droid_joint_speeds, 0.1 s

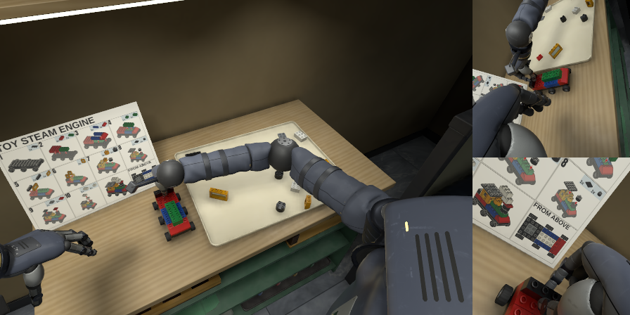R joints 78 32 -81 78 40 -85 83, 689 -229 72, 5 -3 -100, 81 -58 6, 1, tips 15 37 124, 16 61 125, 7 45 63, -10 43 55, -22 41 51. L joints 87 23 -53 56 101 -100 -57, 613 132 255, 0 0 -100, 8 100 0, 96, tips 15 12 123, 21 -106 124, 4 -106 125, -13 -107 122, -28 -104 102. Torso joints 635. Base. Camera 216 192 818, 32 -63 -71, -89 -46 2

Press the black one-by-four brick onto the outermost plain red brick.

[-0.02, -0.01, -0.01, -0.02, -0.02, 0.02, 0.00, 1.00, 0.000, 0.000, 0.000, 0.000, 0.000, 0.000, 0.000, 0.000, 0.000, 0.000, 0.000, 0.000, 0.000, 0.000, 0.000, 0.00, -0.01, 0.00, -0.02, 0.00, 0.00, -0.01, 0.00, 0.000, 0.000, 0.000, 0.000, 0.000, 0.000, 0.000, 0.000, 0.000, 0.000, 0.000, 0.000, 0.000, 0.000, 0.000, 0.000, 0.000, 0.000, 0.00]
